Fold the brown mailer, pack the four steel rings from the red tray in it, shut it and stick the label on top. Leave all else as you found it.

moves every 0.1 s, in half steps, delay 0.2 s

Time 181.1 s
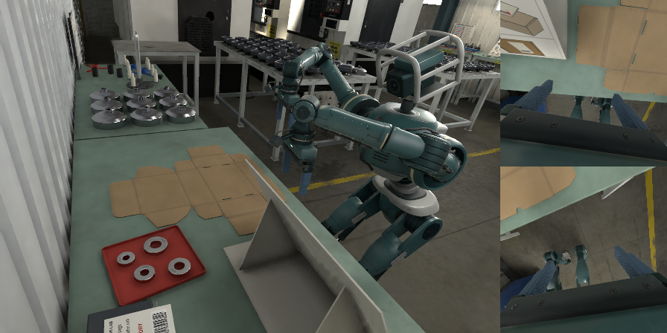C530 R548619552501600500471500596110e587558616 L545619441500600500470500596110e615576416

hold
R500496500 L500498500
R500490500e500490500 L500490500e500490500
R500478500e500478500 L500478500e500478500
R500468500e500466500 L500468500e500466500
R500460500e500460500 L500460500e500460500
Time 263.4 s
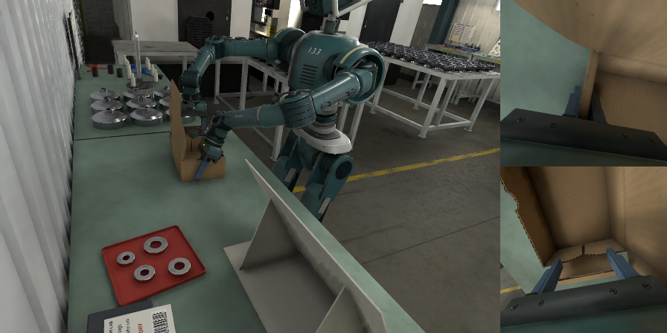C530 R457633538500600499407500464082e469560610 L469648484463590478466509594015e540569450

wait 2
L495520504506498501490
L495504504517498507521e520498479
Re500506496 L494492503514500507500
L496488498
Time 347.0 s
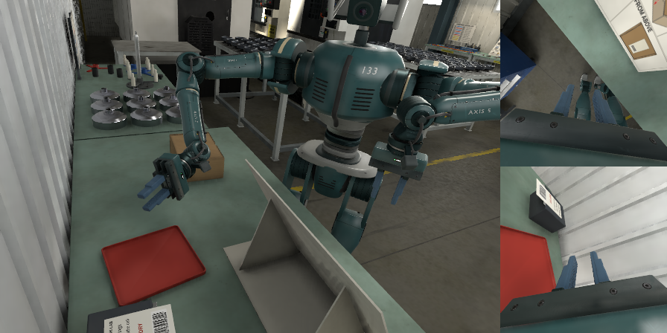C530 R457612389462515409477403494026e461560503 L597605405500600501411499546036e667532401

B507514531
B504509521
B502504510
hold
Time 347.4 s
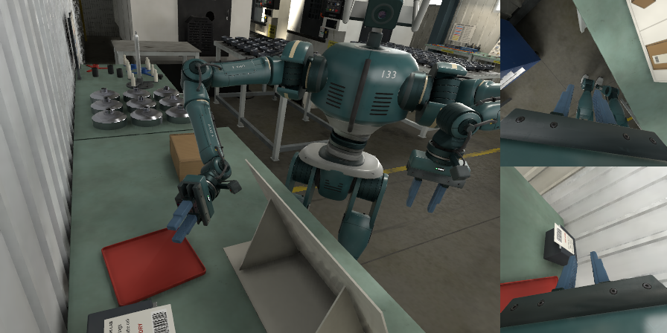C530 R477612368472515405478403491026e469560479 L614605400499600501407499536036e686532405

hold
hold
hold
hold
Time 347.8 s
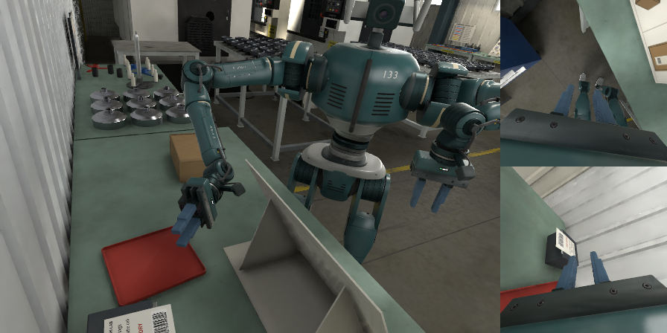C530 R478612367473515405478403491026e470560476 L615605400500600500406500535036e689532405

R501522483
R499546465
R502558455501500497500
R501554458
R502554460e536536455
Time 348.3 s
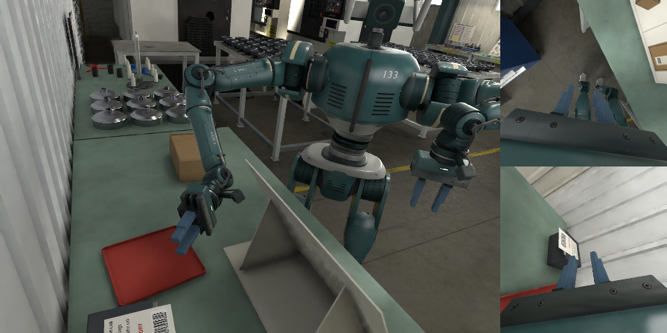C530 R479617363474515405478403491026e473563472 L615605400500600500406500535036e689532405

R500552460
R500548456
R498540456501502497500
R495524459
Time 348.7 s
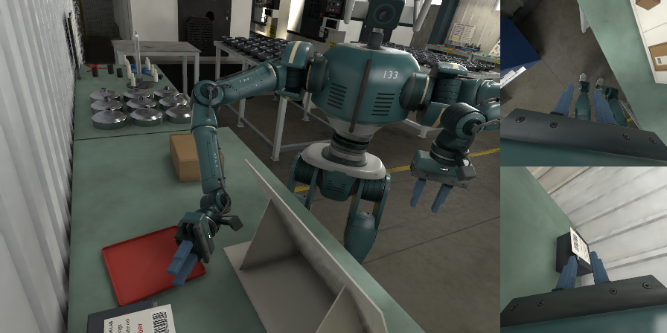C530 R479628354474515405477403491026e480572463 L615605400500600500406500535036e689532405

R490510463
R491502473
R495500485
R498500494
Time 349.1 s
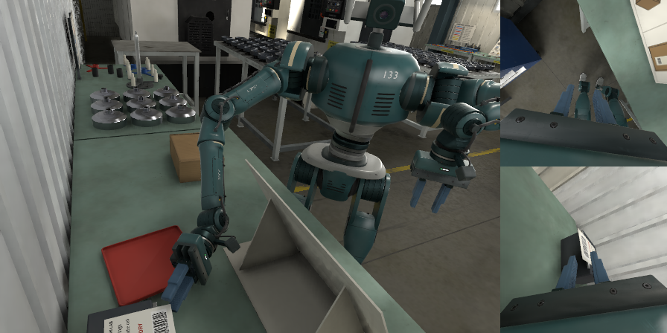C530 R478634345473516405476403491026e488578456 L615605400500600500406500535036e689532405

hold
R500500500
R500500500500500500474
hold
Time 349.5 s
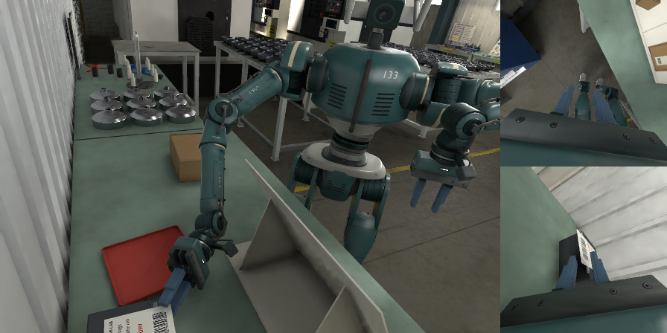C530 R477634343473516405475404491026e490579455 L615605400500600500406500535036e689532405

hold
hold
hold
hold
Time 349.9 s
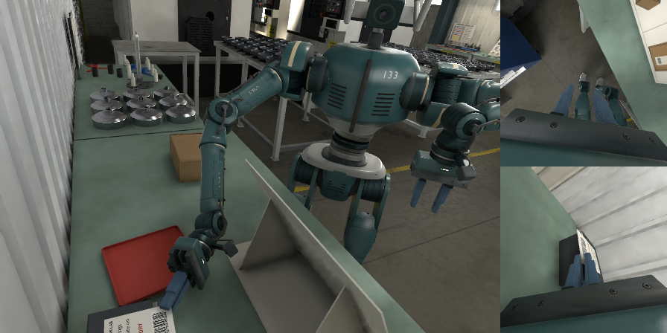C530 R477634343473516405476403491004e490579455 L615605400500600500406500535036e689532405

R500512500502498499500
R500500500501498502500
R503484501500500506500
R508462504499500509500e483470506
